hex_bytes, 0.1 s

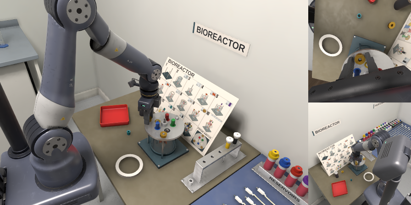R -9 613 702, 0 100 0, 34 0 94, 33. Base. Camera 772, 1 60 80, 100 -2 0

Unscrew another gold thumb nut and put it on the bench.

8008008007FB807A87B43800800800
